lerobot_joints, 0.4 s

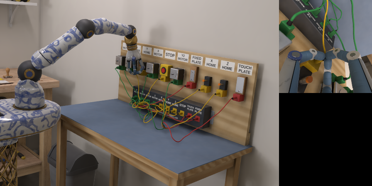R joints 27 46 43 62 -35 69 -99, 682 -66 220, 25 -4 -97, -34 93 -13, 2, tips 0 -10 133, 8 3 135, -2 7 131. Torso joints 577. Base. Camera -691 -1588 582, 66 71 -23, 74 -67 7
{"j1.pos": 27.3, "j2.pos": 45.6, "j3.pos": 43.1, "j4.pos": 62.2, "j5.pos": -34.6, "j6.pos": 68.7, "j7.pos": -99.3, "grip.pos": 1, "thumb_x.pos": 0.0, "thumb_y.pos": -10.1, "thumb_z.pos": 133.1, "index_x.pos": 8.2, "index_y.pos": 3.1, "index_z.pos": 134.9, "middle_x.pos": -2.2, "middle_y.pos": 7.5, "middle_z.pos": 131.3, "t1.pos": 577.3, "forward.pos": 0.0, "left.pos": 0.0, "turn_left.pos": 0.0}

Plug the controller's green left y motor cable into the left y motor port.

{"j1.pos": 28.3, "j2.pos": 44.4, "j3.pos": 43.4, "j4.pos": 64.8, "j5.pos": -34.3, "j6.pos": 67.2, "j7.pos": -99.0, "grip.pos": 0, "thumb_x.pos": 0.0, "thumb_y.pos": -3.6, "thumb_z.pos": 127.6, "index_x.pos": -7.4, "index_y.pos": -4.0, "index_z.pos": 124.3, "middle_x.pos": 2.3, "middle_y.pos": -1.1, "middle_z.pos": 125.9, "t1.pos": 577.2, "forward.pos": 0.6, "left.pos": 0.0, "turn_left.pos": 0.0}
